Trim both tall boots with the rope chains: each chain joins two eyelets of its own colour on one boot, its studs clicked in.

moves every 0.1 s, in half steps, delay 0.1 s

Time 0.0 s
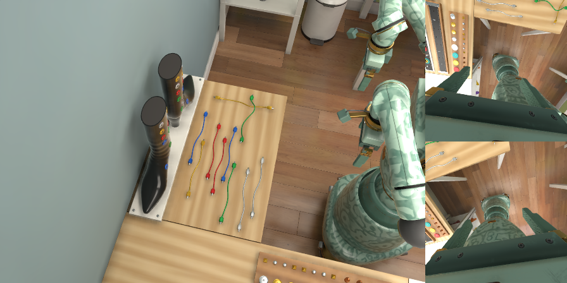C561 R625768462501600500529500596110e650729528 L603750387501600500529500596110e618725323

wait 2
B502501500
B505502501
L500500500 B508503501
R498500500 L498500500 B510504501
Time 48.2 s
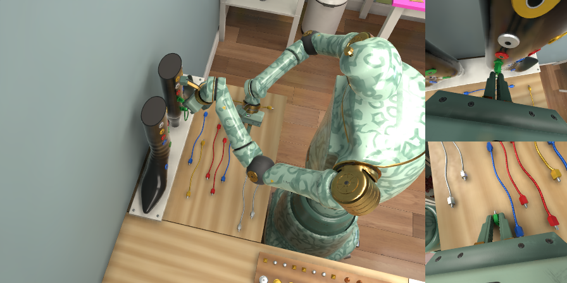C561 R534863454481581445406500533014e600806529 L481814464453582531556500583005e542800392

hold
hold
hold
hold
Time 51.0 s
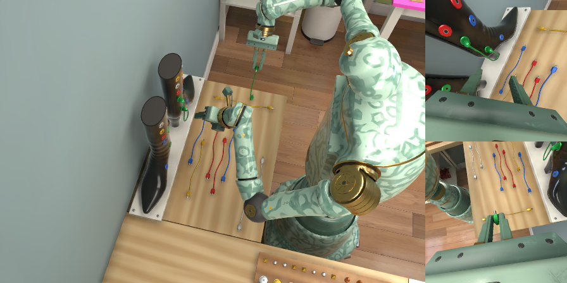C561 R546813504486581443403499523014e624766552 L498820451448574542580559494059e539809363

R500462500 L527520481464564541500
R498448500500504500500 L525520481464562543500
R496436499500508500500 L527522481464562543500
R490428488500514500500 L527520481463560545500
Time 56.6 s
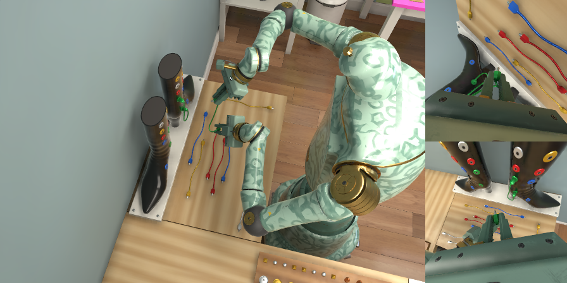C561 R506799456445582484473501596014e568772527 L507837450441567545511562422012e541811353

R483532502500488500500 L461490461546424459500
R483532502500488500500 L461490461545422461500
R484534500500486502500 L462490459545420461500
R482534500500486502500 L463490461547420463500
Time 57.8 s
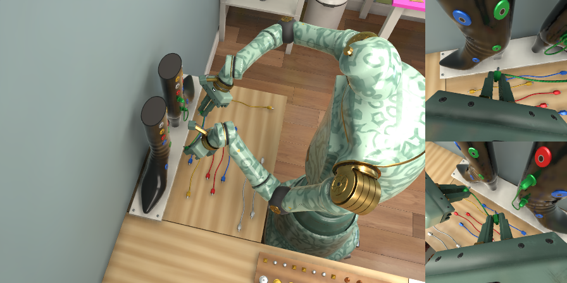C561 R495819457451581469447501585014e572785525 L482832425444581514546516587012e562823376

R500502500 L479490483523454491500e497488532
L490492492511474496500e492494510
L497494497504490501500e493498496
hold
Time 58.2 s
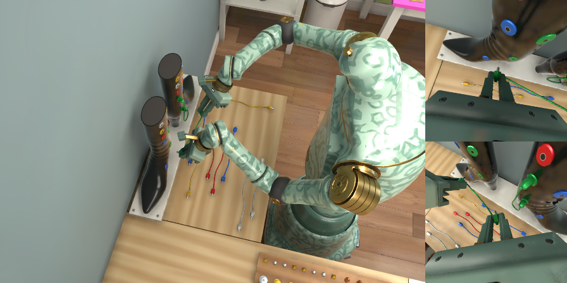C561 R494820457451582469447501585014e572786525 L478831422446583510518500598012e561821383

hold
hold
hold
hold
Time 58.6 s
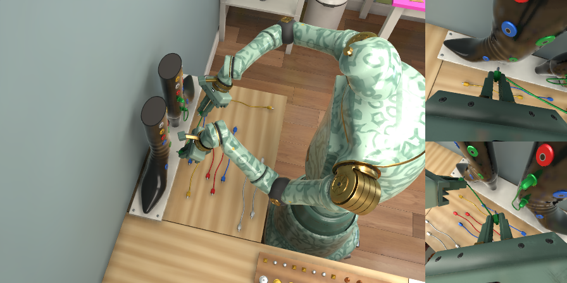C561 R494820457451582469447501585014e572786525 L478831422445583510518500598012e561821383

hold
hold
L497506514
L490512528500500498500
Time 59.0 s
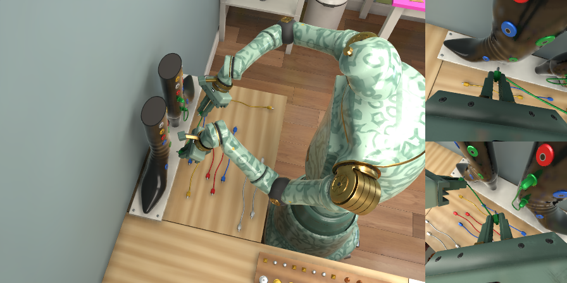C561 R494820457451582469447501585014e572786525 L478831422445583510518500598012e561821383

L485516540
R500500500500498500500 L482518543500500498500
L481512533
L480504516
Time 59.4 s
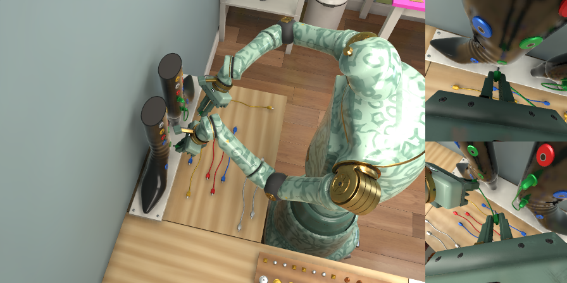C561 R494820457452582468446501584014e572786525 L474835430447584510518500598012e558817385

L480500506
L481498502
L483500502
hold
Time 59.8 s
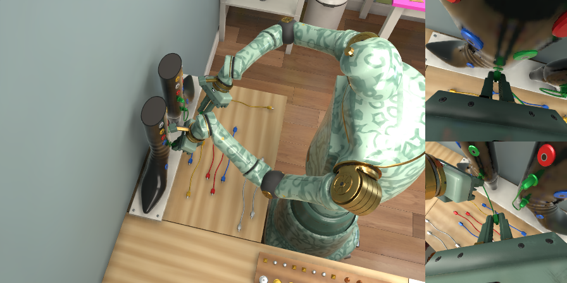C561 R495820456451582468446501584014e572786525 L471835432447584510518500598012e554815386

L491500502
hold
L500500500
L504500499
L506498499
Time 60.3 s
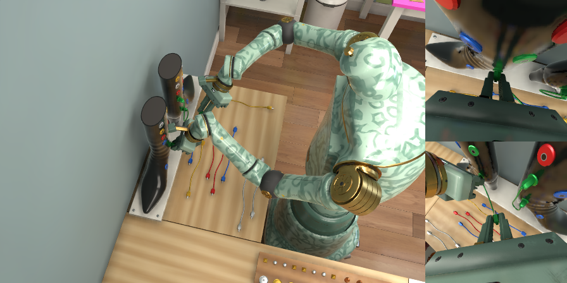C561 R494820457452582468446501584014e572786525 L470835432447584510518500598012e554814386

hold
hold
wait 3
L496500501
L487500501
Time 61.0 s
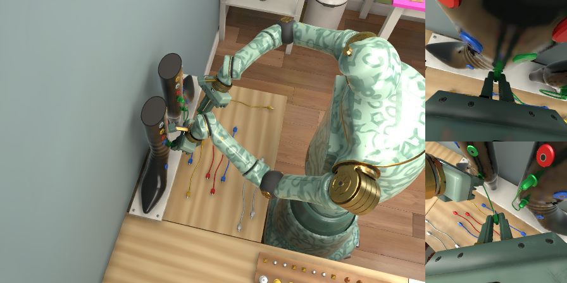C561 R494820457452582468446501584014e572786525 L470835432446584510518500598012e554815386

L485500501
hold
L492500500
L498500500
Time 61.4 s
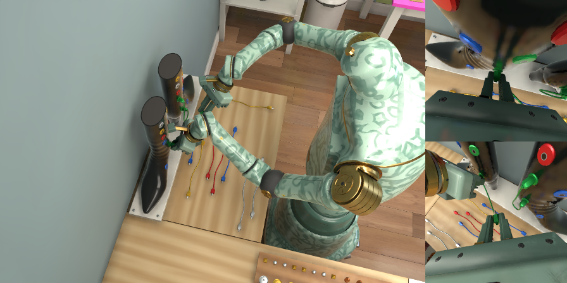C561 R495820457451582468446501584014e572786525 L470835432447584510518500598012e553814386

hold
L498500500
hold
L498500500500500500500
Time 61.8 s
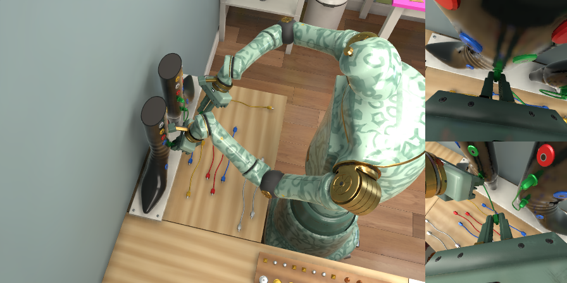C561 R494820457452582468446501584014e572786525 L470835432447584510518500598012e554814386

hold
L498500500500500500522
hold
hold
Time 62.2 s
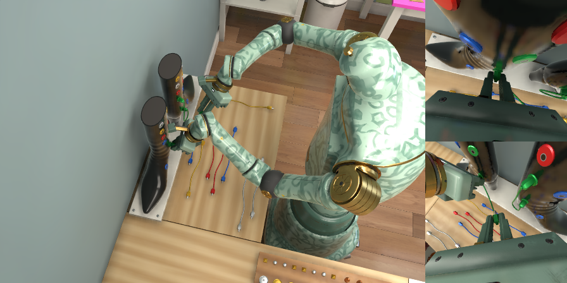C561 R494820457452582468446501584014e572786525 L470835432447584510518500598030e554814386

hold
hold
hold
hold
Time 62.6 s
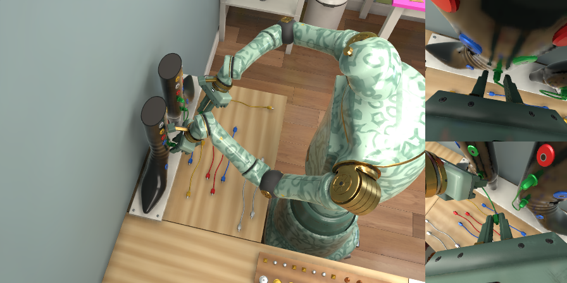C561 R494820457452582468446501584014e572786525 L470835432447584510518500598034e554814386

L511496498e503506495
R500496498500502500500 L525492497500502500500
R492490492500508500500 L548494496500508500500
R477484483500518500500 L567500500500516500500e541534480
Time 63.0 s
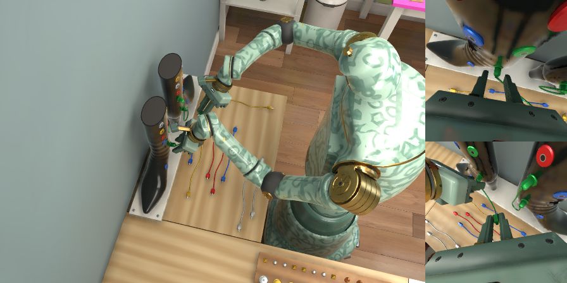C561 R494819456451582469448501585014e572786525 L474834431447584511519500598034e555816386

R458472468500534500500 L584514510500530502500e542540456
R442462457500546500500 L592532520500544502500e545542446
R440460454502546502500 L598542532500556500500e543538444
R451466463502538502500 L595542541500566500500
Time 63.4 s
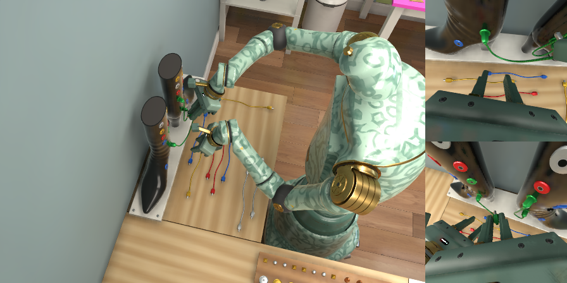C561 R484813449445582483472501596014e562782515 L492838435450583524544500590034e565824378

R468476477500524502500 L592538555500578500500
R488488489500510500500 L584530563502584500500
R497496497500504500500 L580526573502588498500
L577524576502590498500
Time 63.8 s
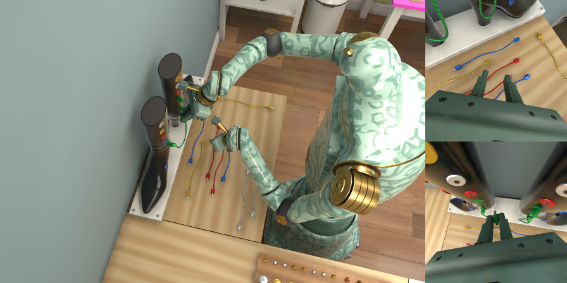C561 R478809445443582492487501599014e555778504 L511846447471583548586500551034e568828368

L572526573502588498500
L564530563502578500500
L547534547502556500500
L529534527502534498500
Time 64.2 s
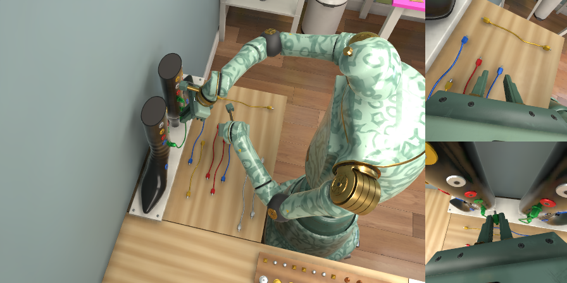C561 R478809445443582492487501599014e555778504 L526852462504582557600500492034e561824370

L514524511502518498500
L505512503
L502504500
hold
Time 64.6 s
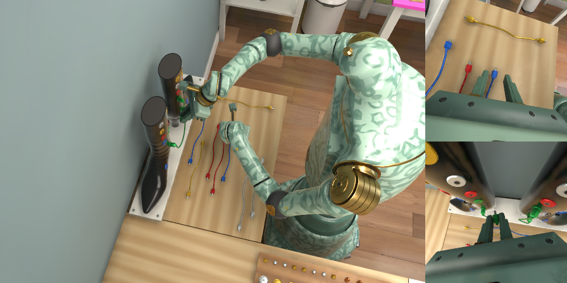C561 R478809445443582492487501599014e555778504 L529857464511582557598500481034e560823372

L500500500
hold
L500498500
hold
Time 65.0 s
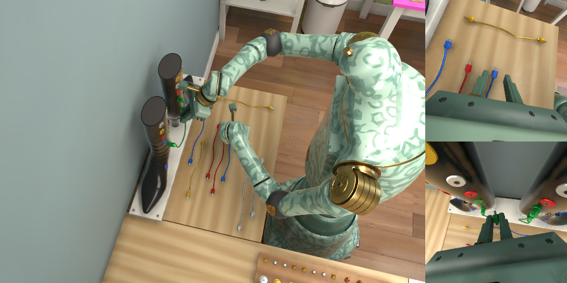C561 R478809445443582492487501599014e555778504 L529857464511582557598500481034e560823372

hold
hold
R495502487 L502514502
R488504471 L501528506
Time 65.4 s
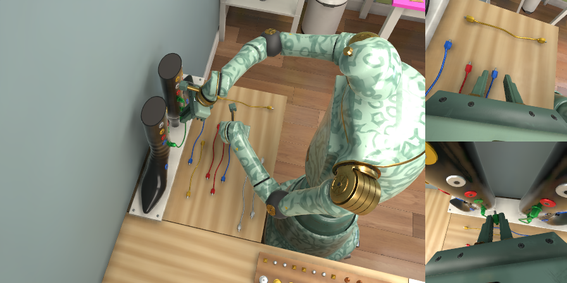C561 R478809444443582492487501599014e555778504 L529857465511582557598500481034e560823372

R481506457 L501534506
R477506454 L501532506
R476504468 L501520504
R479500485
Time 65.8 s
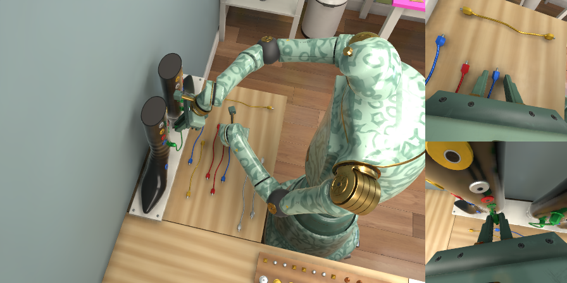C561 R473811436444582492487501599014e552778495 L529864466512582557598499481034e561823374

R484498497
R489498502
hold
hold
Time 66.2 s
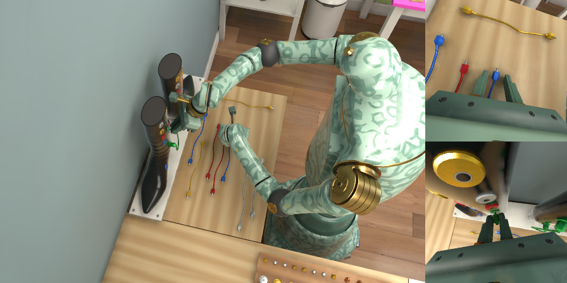C561 R470811435444582492487501599014e551777491 L529865466511582557598500481034e561823374

hold
hold
hold
hold
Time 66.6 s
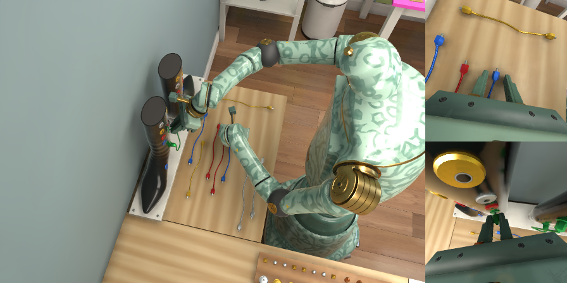C561 R470811435444582492487501599014e551777491 L529865466511582557598500481034e561823374

hold
R496498499500500502510 L500500500498500500466
R496498499500500502504
hold
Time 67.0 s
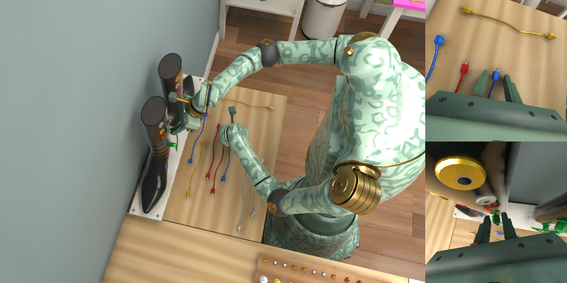C561 R470811435443582492487501599020e551777491 L529865466511582556598499481017e561823374

hold
hold
R502500500
R514502501
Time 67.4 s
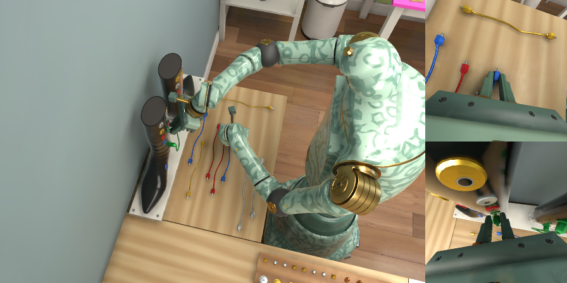C561 R470811435443582492487501599018e551777491 L529865466511582556598499481014e561823374

R536506504
R540508503
R524504503
R508502500
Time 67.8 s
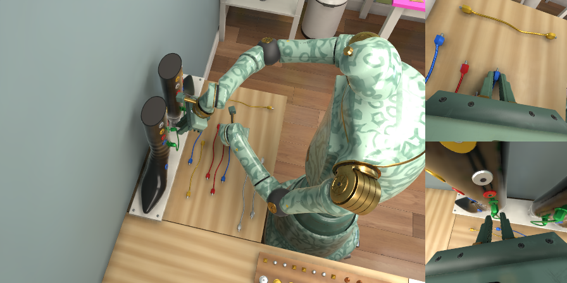C561 R476812435443582492487501599018e552780495 L529865466511582556598499481014e561823374

hold
hold
hold
R502498500500500500489
hold
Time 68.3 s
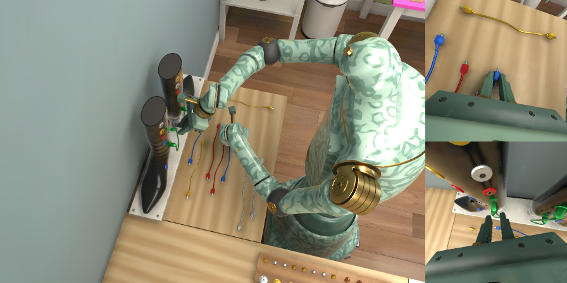C561 R476813435443582492487501599018e553780496 L529865466511582556598499481014e561823374

hold
R500500500
hold
R494500499
R488498499
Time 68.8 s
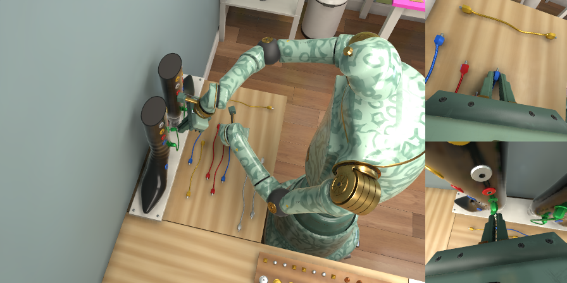C561 R476813435443582492487501599004e553780496 L529865466511582556598499481014e561823374

R480498500
R473500502
R475500503
R477498503
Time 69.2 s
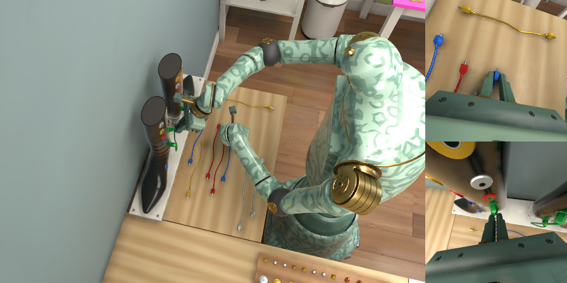C561 R474813435444582491487501599004e552779494 L530865466511582556598499481014e561823374

R485500501
R492500500
R494502499
R494500499
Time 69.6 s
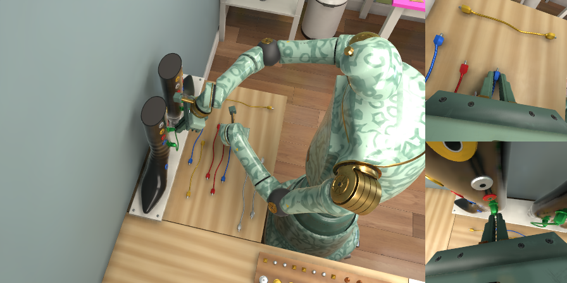C561 R474812435444583492487501599004e552779494 L529865466511582556598499481014e561823374

hold
hold
hold
hold
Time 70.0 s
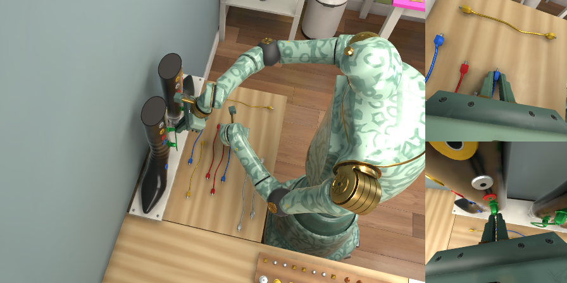C561 R474812435444582492487501599004e552779494 L529865466511582556598499481014e561823374

hold
hold
hold
hold
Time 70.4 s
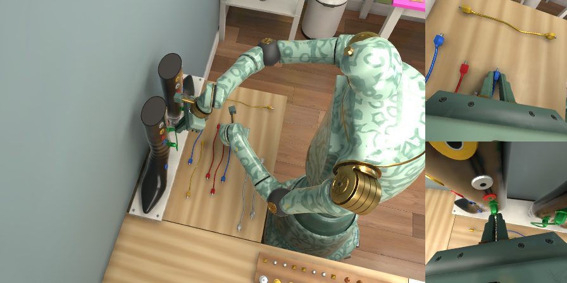C561 R474812435444582492487501599004e552779494 L529865466511582556598499481014e561823374

hold
hold
hold
hold
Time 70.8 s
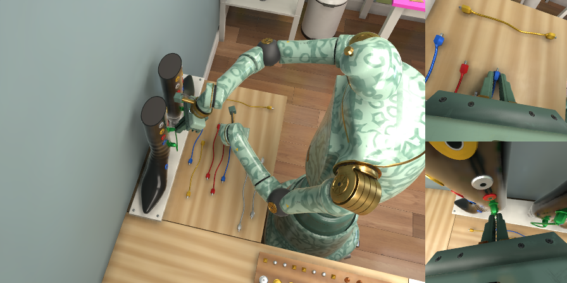C561 R474812435444582492487501599004e552779494 L529865466511582556598499481014e561823374

hold
R494500501500500502540
R494500501500500502540
R494500499500500500540
R500500498500500500517
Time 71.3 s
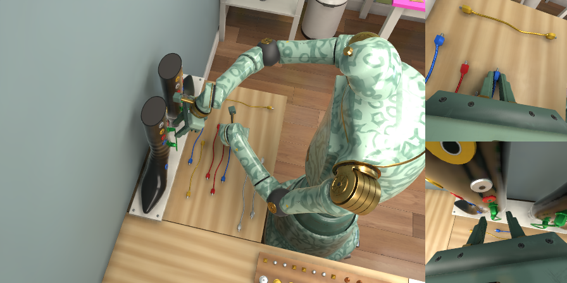C561 R473813435443582492487501599044e552779494 L529865466511582556598499481014e561823374

hold
hold
hold
hold
R504498501
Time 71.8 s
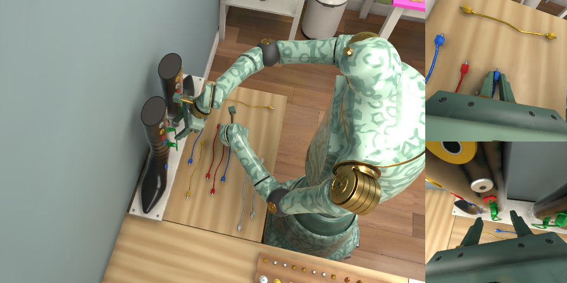C561 R473813435443582492487501599060e552779494 L529865466511582556598499481014e561823374

R514494501
R526492504502498500500
R546492516508488502500
R561494532517474506500
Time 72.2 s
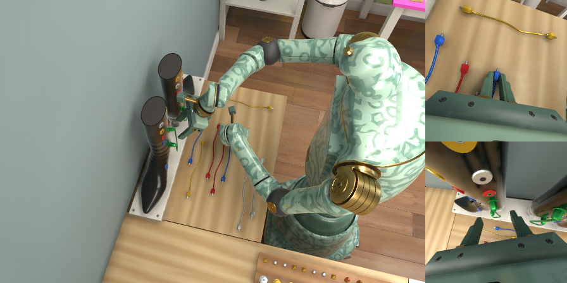C561 R477812436443582492485500599060e552780496 L529865466511582556598499481014e561823374

R565506551532450511500e537500584 L501490494
R561518567546430514500 L499478485500498500500
R558526574555420518500 L492458470500490500500
R555528576559416521500 L487440454500480500500e506512462
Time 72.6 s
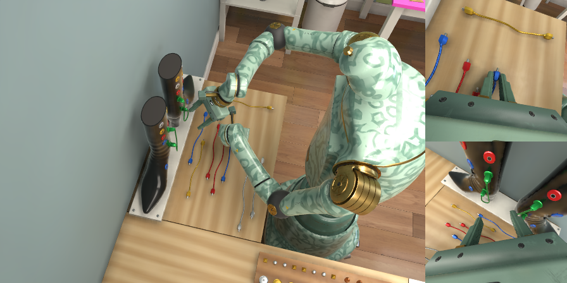C561 R492815450438578489443465574060e564780518 L528860463509582556599499485014e561824371

R555528577561416521500 L483428437500470500500e512514454
R557528578563418522500 L479420426500460500500
R555526576562420524500 L478418422500454500500
R557528576564420526500 L477418417500452500500
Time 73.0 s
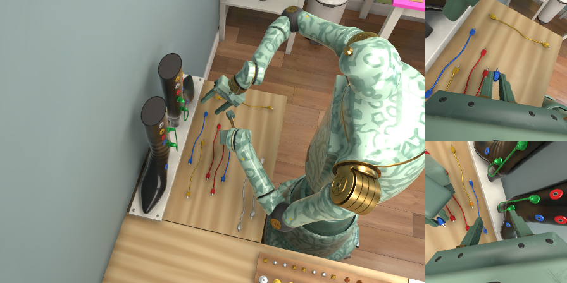C561 R503820465433573484425435515060e577779532 L524845449495582557600500509014e563826363

R556528574566422527500 L477422417500452500500e502502464
R556526574567424529500 L476426415500450500500e500500471
R554526569567428529500 L475432410500450500500e494496472
R553526559563432528500 L473438408498452500500e488492471
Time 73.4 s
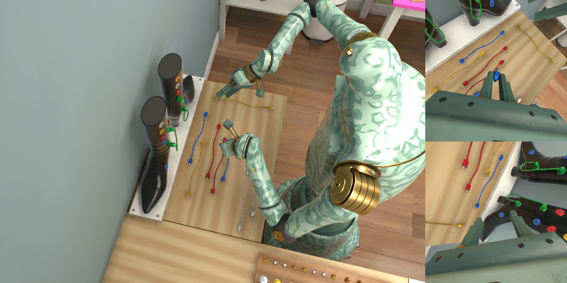C561 R515826482429567479454432443060e598773546 L519828431475582552590500544014e563827354

R538524523556440526500 L474444412498456500500e483488474
R521520478544454522500 L477450427500462500500
R502518433533466516500 L482456449500474500500
R487516399524476511500 L489462473500486500500e458472478
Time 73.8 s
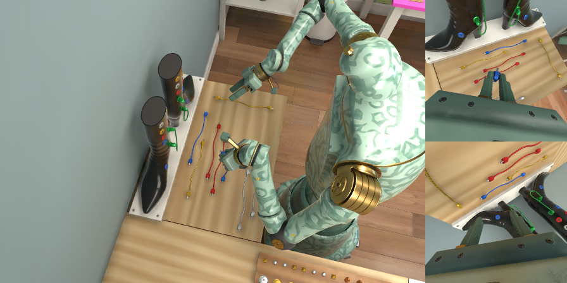C561 R522831483426562474495457410060e608771549 L514817414460582542572500569014e560825347

R482516384520482511500 L496466489e449462470
R485514382518482510500 L499464496500498500500e444454465
R486512384518482510500 L498456498e439444468
R485512382518482510500 L495446497500498498500e434434473
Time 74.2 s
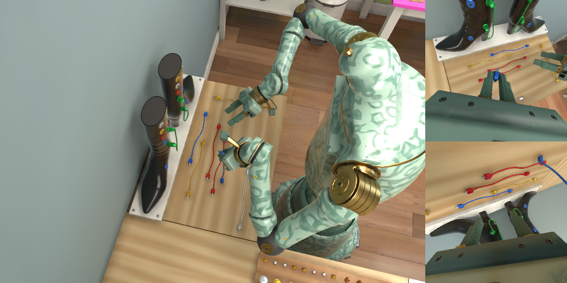C561 R518835455425560472515474405060e585785536 L513808411458582540569500572014e546814340

R485514382518482510500 L486432497500494498500e424410471
R487514382520482511500 L480422498500490500500
R486512386518482510500e431524403 L479432502500490500500
R483512390518482510500 L482448508500490500500
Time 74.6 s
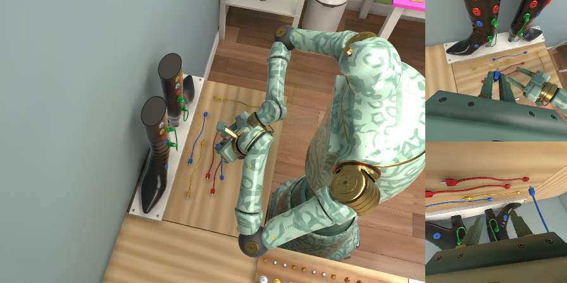C561 R515838432424559471527488405060e572791521 L510794411456582537565500576014e534798336

R473510406515486507500 L481468510502490500500
R463506424509490506500 L479486510502490500500e486476507
R459502446503494503500 L479496510500490500500e490482506
R462498459502498500500 L482498508500490500500e492484507
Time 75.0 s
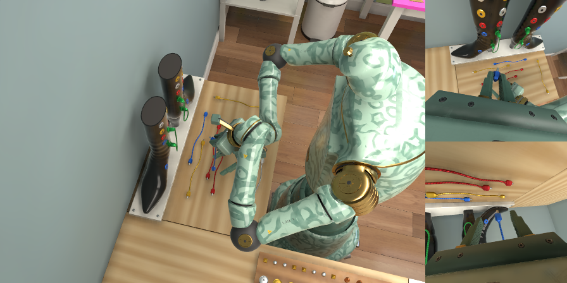C561 R508840413424557469537499407060e561794502 L505789413454582533559500581014e528788337

R479496463 L489498506e495492503
R500496461 L497498503502496500500
R508496471
R505496485 L500498500500500502500
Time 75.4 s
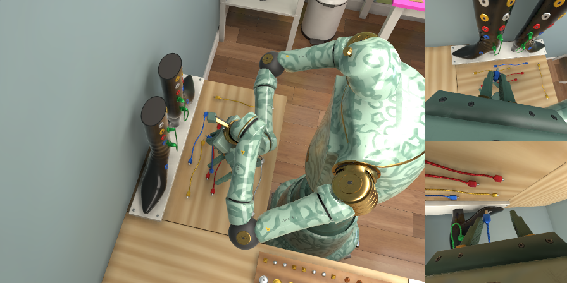C561 R505840404424557469537499407060e558793492 L503789414453582532555499584014e527786338

R503500495 L500500500
R502500498
hold
L502498500
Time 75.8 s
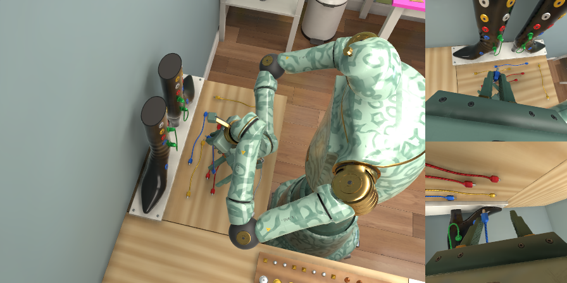C561 R506840403424557469537499407060e557794490 L502789414452582532555500584014e527786338

hold
hold
hold
hold
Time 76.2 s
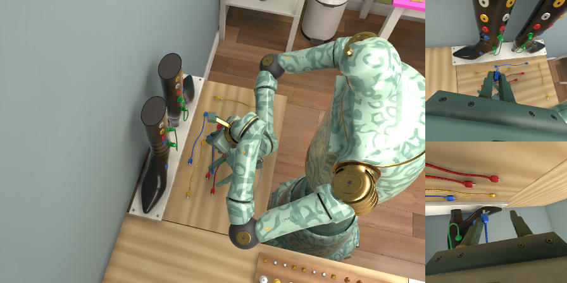C561 R506840403424557469537499407060e557794490 L503789414452582532555500584014e527786338

R500500500500500500460
R500500500500500500460
R502498500500500500461
R502498500
